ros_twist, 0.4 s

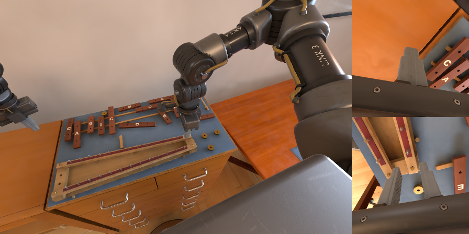R 426 -197 1036, 0 0 -100, 99 -14 0, 29. L 673 347 1034, 0 -1 -100, 30 -95 1, 0. Base. Camera 122 -28 1522, 60 -25 -76, -39 -92 0

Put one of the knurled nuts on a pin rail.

right_twist: {linear: {x: 0.000, y: -0.002, z: 0.001}, angular: {x: 0.00, y: 0.00, z: 0.00}}
right_gripper: {position: 0.029}
left_twist: {linear: {x: 0.003, y: -0.003, z: 0.000}, angular: {x: 0.00, y: 0.00, z: 0.00}}
left_gripper: {position: 0.000}
cmd_vel: {linear: {x: 0.000, y: 0.000}, angular: {z: -0.372}}
